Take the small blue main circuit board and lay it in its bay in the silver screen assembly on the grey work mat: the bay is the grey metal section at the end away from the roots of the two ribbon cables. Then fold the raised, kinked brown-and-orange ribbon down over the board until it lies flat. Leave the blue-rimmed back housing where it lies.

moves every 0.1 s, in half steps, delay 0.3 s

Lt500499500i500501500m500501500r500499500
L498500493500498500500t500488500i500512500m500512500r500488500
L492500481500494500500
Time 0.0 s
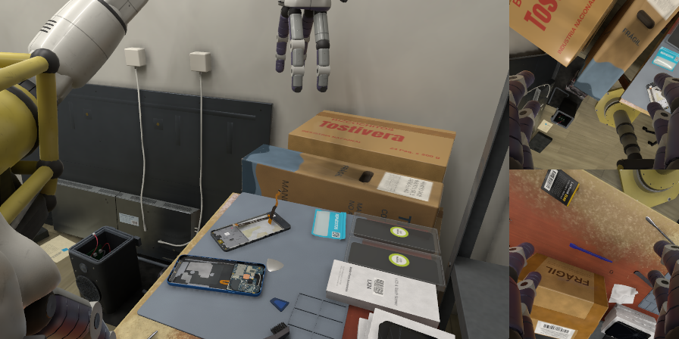C526 R462574274500600500490500600202t529383735i529616735m471616735r471384735e380496189 L529544484500600500510500401202t529617735i529383735m471383735r471617735e427481540

L486500460500490500500t500490500i500511500m500511500r500489500
L480502442500484500500t500494500i500511500m500511500r500489500
L475504426500480500500t500495500i500511500m500511500r500489500e498476470
L472508415500476500500t500494500i500511500m500511500r500489500e496472463
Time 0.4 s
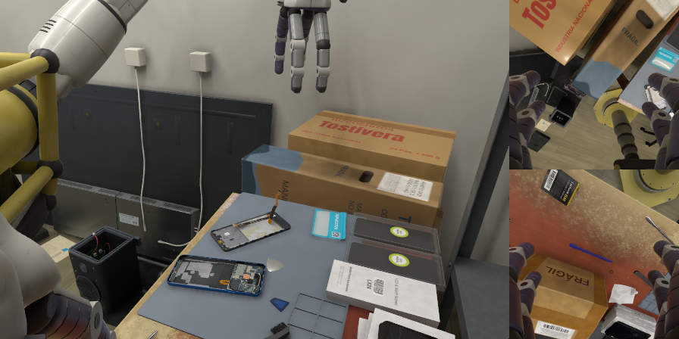C526 R462574274500600500490500599202t529383735i529616735m471616735r471384735e380496189 L528544480500600500515500401183t529605735i529396735m471396735r471604735e427480538

L469510408500476500500t500493500i500511500m500511500r500489500e499474460
L471514409499476502500t500492500i500511500m500511500r500489500e502478463
L471516409497476500500t500492500i500511500m500511500r500489500e503478461
L469518408497474500500t500492500i500511500m500511500r500489500e502478460
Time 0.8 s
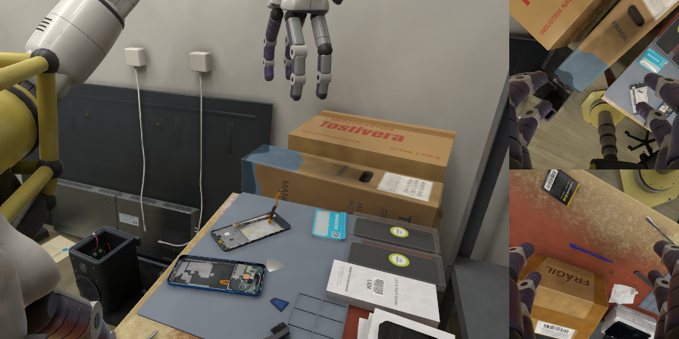C526 R462574274500600500490500600202t529383735i529616735m471616735r471384735e380495190 L522545463500600501531501405162t529597735i529409735m471409735r471591735e427475531

L470522411497476500500t500492500i500511500m500511500r500489500e503482458
L471524412497476500500t500491500i500511500m500511500r500489500e503482456
L471526412496476502500t500491500i500511500m500511500r500488500e504484454
L473526410496476499500t500490500i500512500m500512500r500488500e504484454
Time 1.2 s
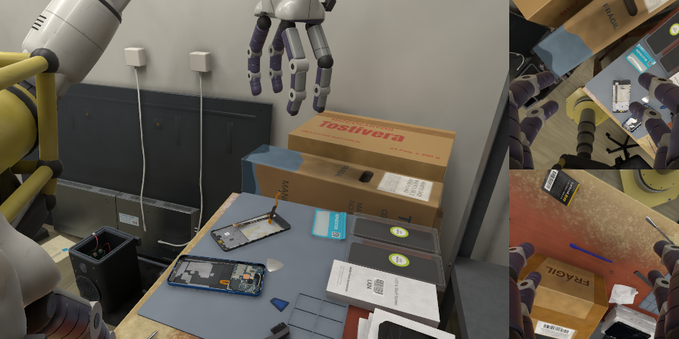C526 R462574274500600500490500600202t529383735i529616735m471616735r471384735e380495190 L516549444500600502549501413138t529586735i529423735m471423735r471577735e428469521

L474528414496476499500t500490500i500512500m500512500r500488500e505484453
L474530414497476500500t500490500i500512500m500512500r500488500e505486450
L474532414497474500500t500491500i500512500m500512500r500488500e505488447
L476536416497476500500t500489500i500512500m500512500r500488500e503490446
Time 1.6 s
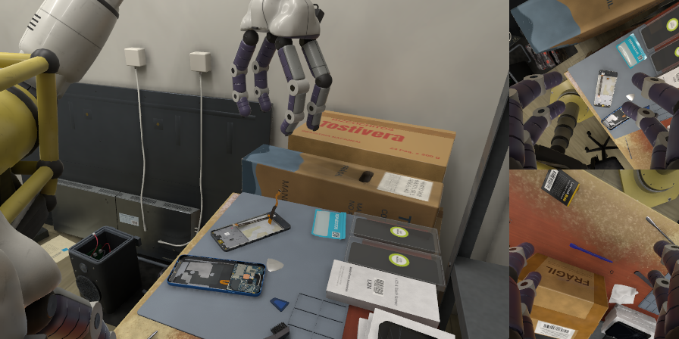C526 R462574274500600500490500599202t529383735i529616735m471616735r471384735e380495190 L510555425500600502565501424112t529574735i529436735m471436735r471563735e428465509

L473536416496476499500t500488500i500512500m500512500r500488500e504490444
L475538417496476499500t500488500i500512500m500512500r500488500e503490443
L478540420496474499500t500488500i500513500m500513500r500487500e504492441
L478544420497474500500t500487500i500513500m500513500r500487500e504496439
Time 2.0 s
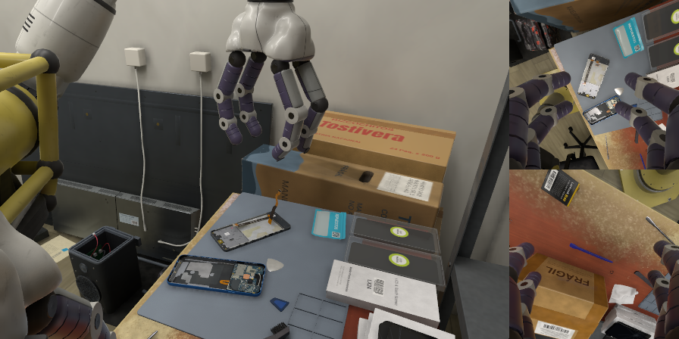C526 R462574274500600500490500599202t529383735i529616735m471616735r471384735e380495190 L505562407500600502578501437085t529561735i529450735m471450735r471549735e430462495

L479544421497476500500t500487500i500513500m500513500r500487500e504498439
L476548421497476500500t500487500i500512500m500512500r500489500
L478548425497476497500t500487500i500506500m500506500r500494500
L480552427497474497500t500487500i500504500m500504500r500496500
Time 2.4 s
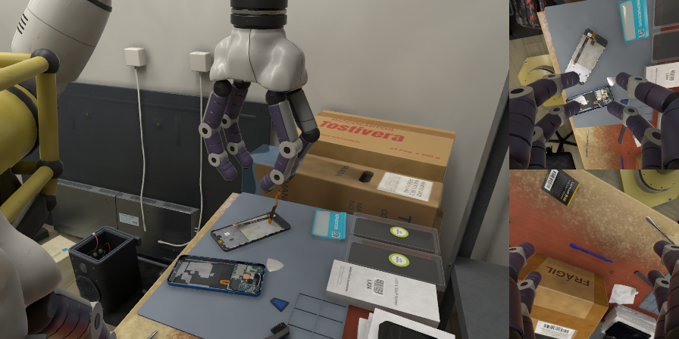C526 R462574274500600500490500599202t529383735i529616735m471616735r471384735e380495190 L500571391499600501589501454053t529545735i529466735m471466735r471534735e430461480

L482552431496476499500t500496499i500507498m500507498r500493498
L485552439496478499500t500489495i500520493m500520493r500480493
L488548451496482499500t500495498i500506498m500506498r500494498
L489540463498484499500t500488497i500510496m500510496r500490496e518516478
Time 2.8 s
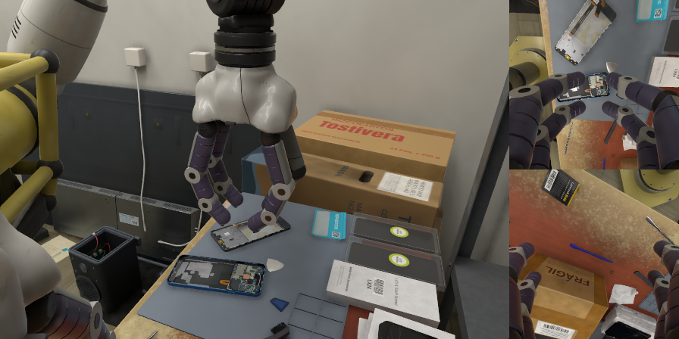C526 R462574274500600500490500600202t529383735i529616735m471616735r471384735e380495190 L496582375500600501596501471031t529530735i529474735m471474735r471526735e431462466

L496528476498490499500t500505503i500489504m500489504r500511504e521518496
L499520486497494500500t500503502i500490503m500490503r500510503
L498510493t500505503i500489504m500489504r500511504
hold
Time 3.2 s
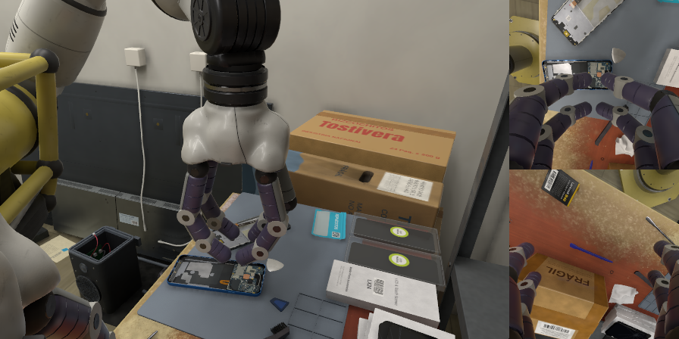C526 R462574274500600500490500600202t529383735i529616735m471616735r471384735e380495190 L494591367500600501599501483011t529521732i529485731m471485731r471515731e434465459

L500500500498500499500
hold
hold
L501504496
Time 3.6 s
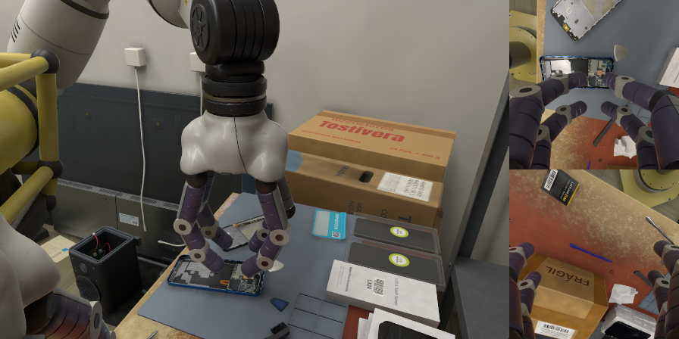C526 R462574274500600500490500599202t529383735i529616735m471616735r471384735e380496189 L494592366500600500599500484027t529527735i529474735m471474735r471526735e435466459

L502512488
L501522486
L502532488
L501536493
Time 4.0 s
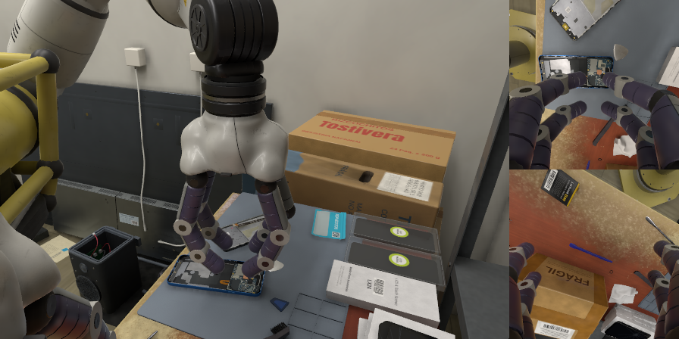C526 R462574274500600500490500599202t529383735i529616735m471616735r471384735e380496190 L494593365500600500599500484027t529527735i529474735m471474735r471526735e435466458

L500538497498502499500
L500532497
L498522499
L500514500
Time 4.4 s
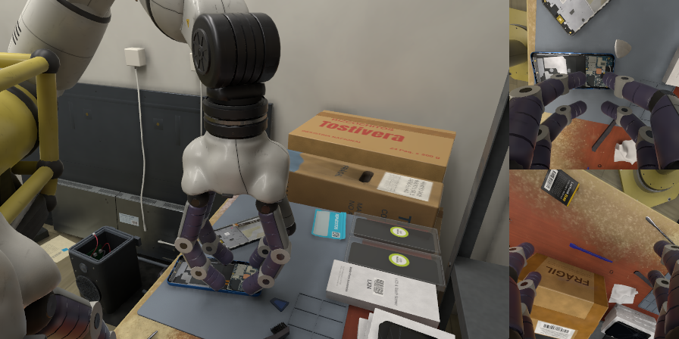C526 R462574274500600500490500599202t529383735i529616735m471616735r471384735e380496190 L494600363500600500599500484027t529527735i529474735m471474735r471526735e438469455

L502512501
L502512501
L500510500
hold
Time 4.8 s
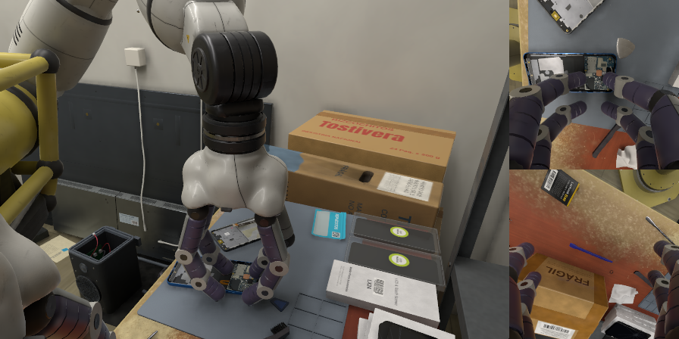C526 R462574274500600500490500599202t529383735i529616735m471616735r471384735e380496189 L494604363500600500599500483027t529527735i529474735m471474735r471526735e439470455

L500502500
hold
hold
Lt500498500i500501500m500501500r500499500
Lt500494500i500505500m500505500r500495500
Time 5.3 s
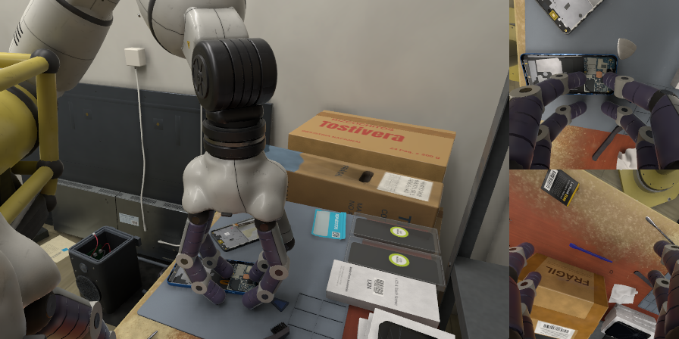C526 R462574274500600500490500600202t529383735i529616735m471616735r471384735e380496189 L494605363500600500599500483026t529526735i529474735m471474735r471526735e440470455

hold
Lt500494500i500505500m500505500r500495500
Lt500494500i500506500m500505500r500495500
Lt500494500i500506500m500505500r500495500
Lt500499500i500501500m500505500r500495500
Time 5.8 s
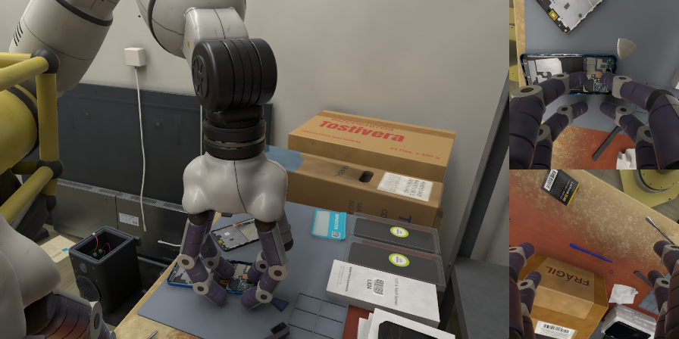C526 R462574274500600500490500600202t529383735i529616735m471616735r471384735e380496189 L494605363500600500599500483018t529521735i529477735m471478735r471522735e439470455

Li500501499m500505500r500495500
Lm500505500r500495500
Lm500505500r500495500
Lm500505500r500495500
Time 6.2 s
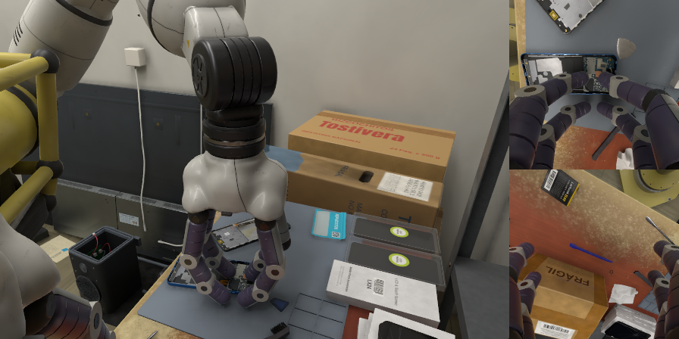C526 R462574274500600500490500600202t529383735i529616735m471616735r471384735e380496189 L494605363500600500599500483015t529519736i529478736m471484735r471516735e439470455

Lt500495498i500506498m500503498r500497498
Lt500492497i500510496m500506496r500494496
L500500500m500506496r500494496
L500496500
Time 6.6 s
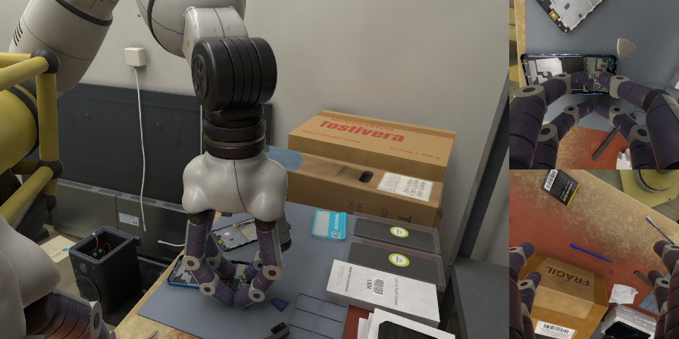C526 R462574274500600500490500600202t529383735i529616735m471616735r471384735e380496189 L494605363500600500599500483015t529519735i529478735m471489734r471511734e439470455

L500488500
L499480502i500511496
L499480502500506500500
L496484502500516500500
L489484507500534500500e504498524
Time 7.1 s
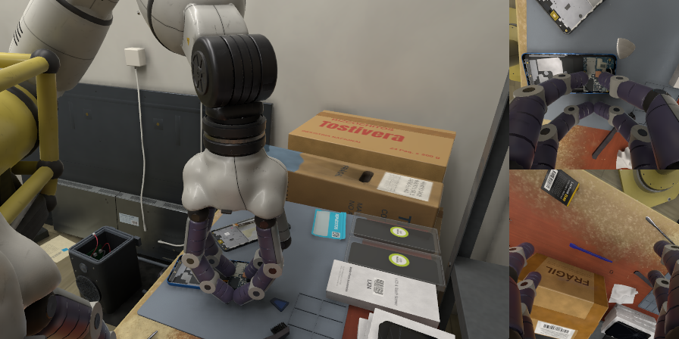C526 R462574274500600500490500599202t529383735i529616735m471616735r471384735e380496189 L494603363500600500599500483015t529519735i529478735m471489733r471511733e439470455

L480478515498552499500e504496542
L477474525498562499500
L475478531498564499500
L477482535500562500500
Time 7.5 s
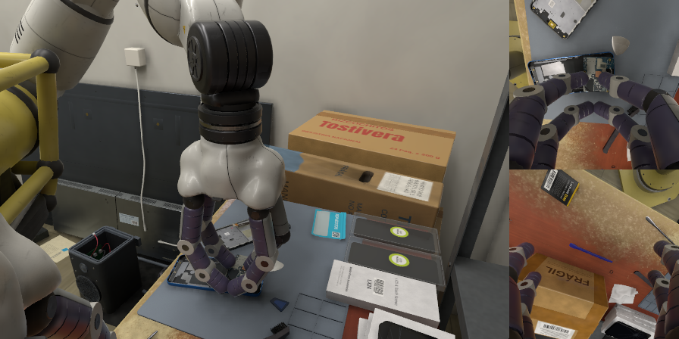C526 R462574274500600500490500599202t529383735i529616735m471616735r471384735e380496189 L492599364501600499592499461015t529519735i529478735m471489733r471511733e439469461

L476484539500562500500
L479488542499562502500e517516571
L480490543499562502500
L480490543500564503500
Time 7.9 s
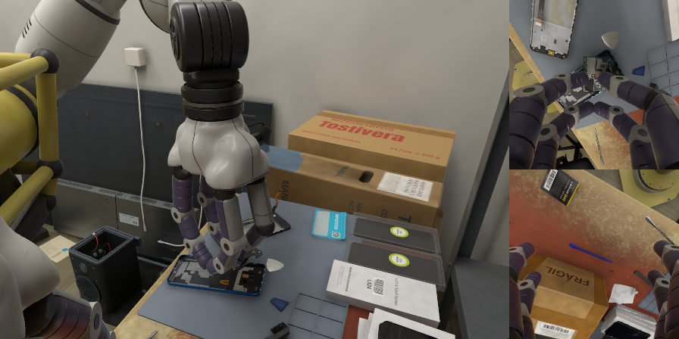C526 R462574274500600501490499599202t529383735i529616735m471616735r471384735e380496189 L486594372503600497563496423015t529519735i529478735m471489733r471511733e441470476

L480492546500564503500
L485496547499562502500e517534568
L488496547499562502500e516534565
L488498547500562503500e519540562
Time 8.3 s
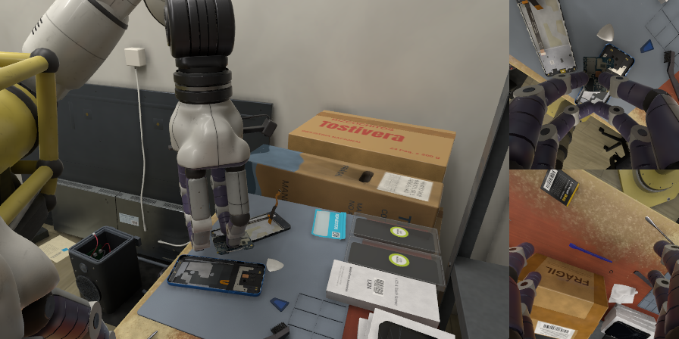C526 R462574274500600501490499599202t529383735i529616735m471616735r471384735e380496189 L482592381502600495520495402015t529519735i529478735m471489733r471511733e445475492

L492498545500562503500e520542558
L493502546500564503500e520546555
L496502543500562503500e519546549
L496506543500562503500e520548545
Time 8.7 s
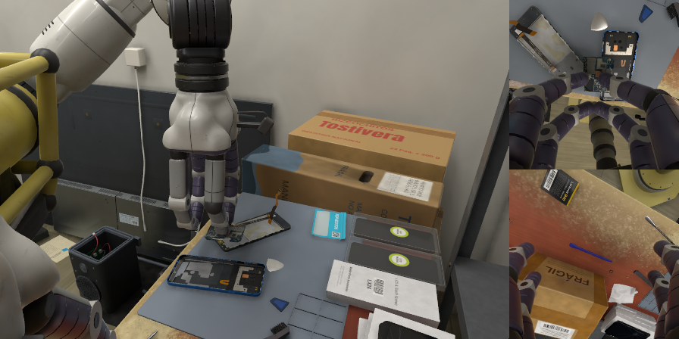C526 R462574274500600500490500599202t529383735i529616735m471616735r471384735e380496189 L479592391499600493473493404015t529519735i529478735m471489733r471511733e448483507

L498508540502562504500e519546536
L501512534502556504500e518542528
L501516524502548504500e517536517
L503514513500532503500
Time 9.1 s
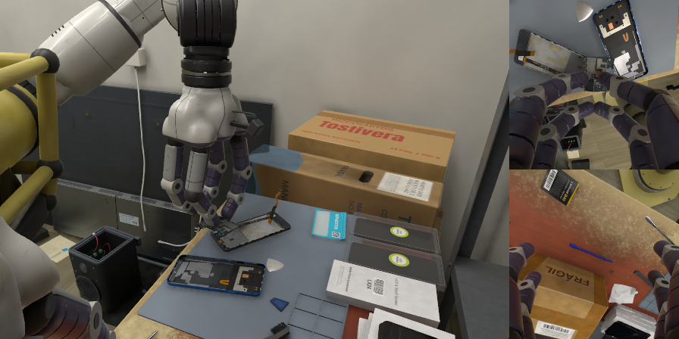C526 R462574274500600500490500599202t529383735i529616735m471616735r471384735e380496189 L478592400496600493433492426015t530519735i529478735m471489733r471511733e451492518

L503510505502520501500
L503506503502510501500
hold
hold
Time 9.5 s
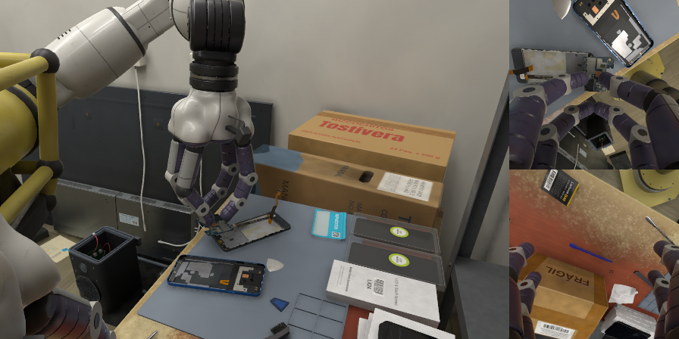C526 R462574274500600500490500599202t529383735i529616735m471616735r471384735e380496189 L479595403493600495416491447015t529519735i529478735m471489733r471511733e454499521

L506508502
L511518506501500498500
L515530510500502500500
L515534510
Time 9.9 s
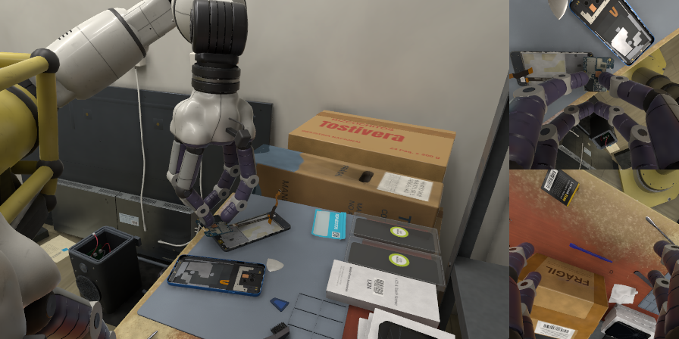C526 R462574274500600500490500599202t529383735i529616735m471616735r471384735e380495190 L479596404492600495415491448015t530519735i529478735m471489733r471511733e455499521

L514530509
L511520506
L509512505
L511510506
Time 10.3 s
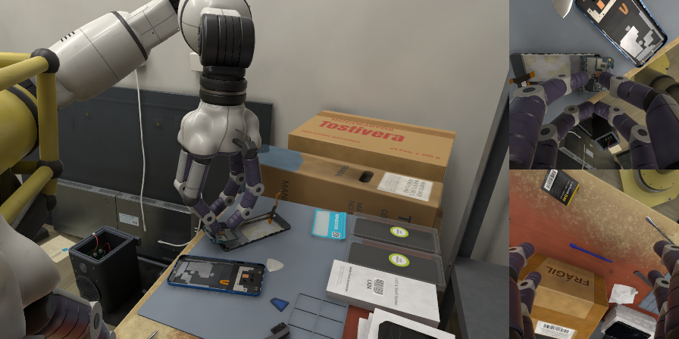C526 R462574274500600500490500599202t529383735i529616735m471616735r471384735e380496189 L482602406492600495414491449015t530519735i529478735m471489733r471511733e456504522

L512506507498502499500
L512502507e496498505
L511500506501500498500
L507500504503500497500
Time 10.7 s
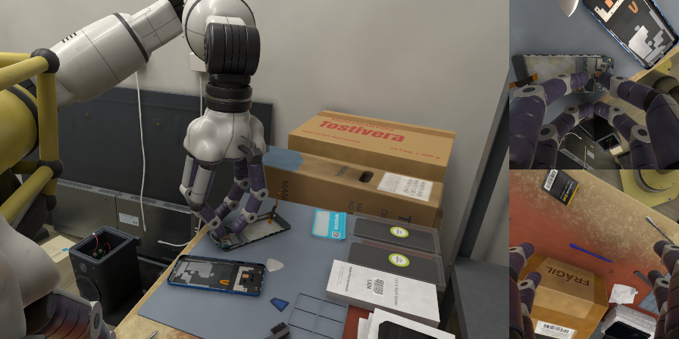C526 R462574274500600500490500600202t529383735i529616735m471616735r471384735e380496189 L484604407492600495414491450015t530519735i529478735m471489733r471511733e457506523

L503502503504500493500
L499502502505500491500
L497502497506500489500
L497504497506500489500
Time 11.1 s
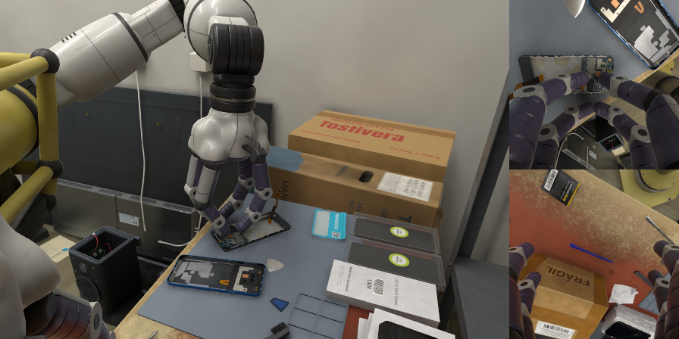C526 R462574274500600500490500600202t529383735i529616735m471616735r471384735e380496190 L486604408493600496414492450015t529519735i529478735m471489733r471511733e457505523

L498502499504500493500
L498502499
hold
hold
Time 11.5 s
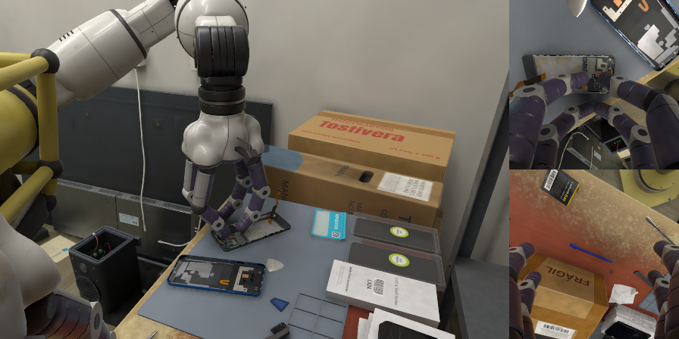C526 R462574274500600500490500600202t529383735i529616735m471616735r471384735e380495190 L486605408501600500414501450015t529519735i529478735m471489733r471511733e455500520

hold
Lt500496498i500507497m500501499r500499499
Lt500502499i500501499m500492501r500508501
Lt500506499i500497499m500486501r500514501
Lt500507499
Lt500506500i500496500
Lt500502500
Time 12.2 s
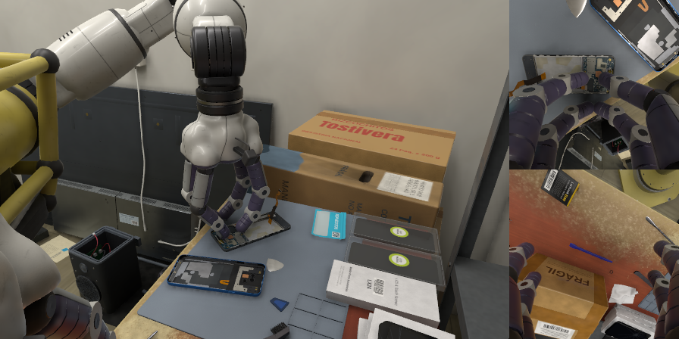C526 R462574274500600500490500599202t529383735i529616735m471616735r471384735e380496189 L486605408501600500414501450016t529520734i529478735m471486734r471514734e455500520

hold
hold
L500492500i500497501
L500482500
L502466501i500499500
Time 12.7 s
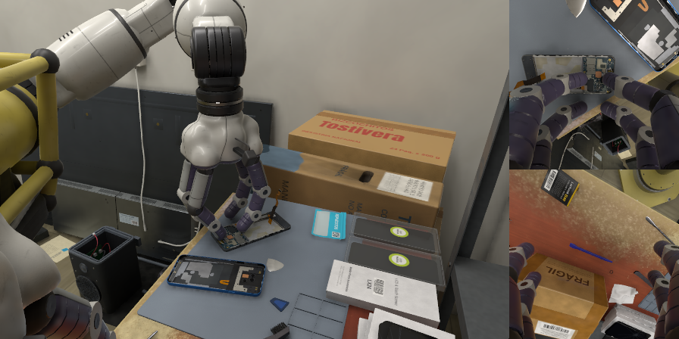C526 R462574274500600500490500600202t529383735i529616735m471616735r471384735e380496189 L486605408501600500414501450024t529526734i529476734m471475734r471525734e455500520

L505452504502500501500i500501500
L514432509e483472499
L524416515e479470504
L539414524e481478508
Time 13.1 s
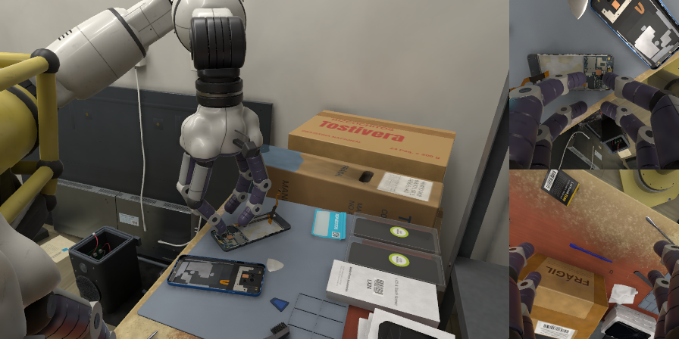C526 R462574274500600500490500599202t529383735i529616735m471616735r471384735e380496189 L486599408501600500414501450026t529526734i529474734m471475734r471525734e454499521

L556428536e488490511
L571454545e495502512
L577482548e504514511
L573524544e512528510
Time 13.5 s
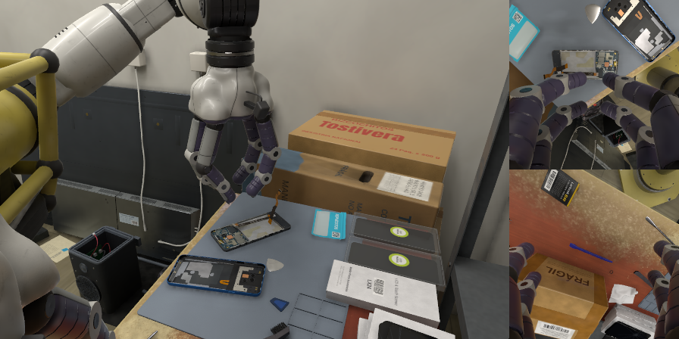C526 R462574274500600500490500599202t529383735i529616735m471616735r471384735e380496190 L494582413501600500413500450025t529526734i529475734m471475734r471525734e450494523

L559558535503498500500e517534511
L533572522e516532508
L512570510e512524507
L502554501e506514505
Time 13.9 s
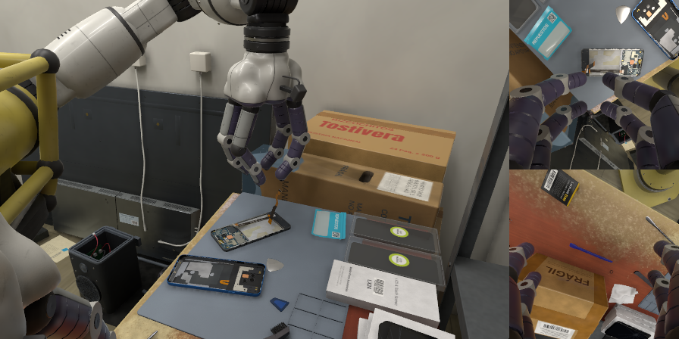C526 R462574274500600500490500599202t529383735i529616735m471616735r471384735e380496189 L508584422499600500414499450025t529526734i529475734m471475734r471525734e452500526

L497532497
L488508493
L478494489
L470484483
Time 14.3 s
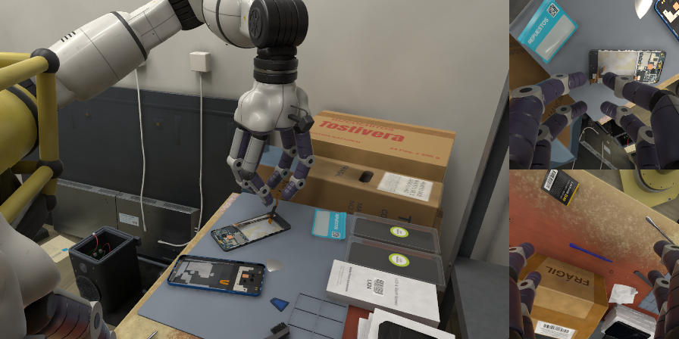C526 R462574274500600500490500599202t529383735i529616735m471616735r471384735e380496189 L510595423499600501414500449025t529526734i529475734m471475734r471525734e454504526

L467482481
L464486478
L462494480
L461500478499500502500e496488492
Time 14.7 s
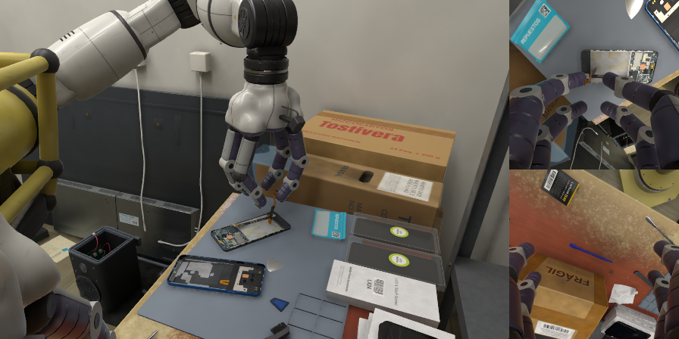C526 R462574274500600500490500599202t529383735i529616735m471616735r471384735e380495189 L504593420500600501414501449025t529526734i529475734m471475734r471525734e453501526

L462504477
L464508478
L465516479
L467520481
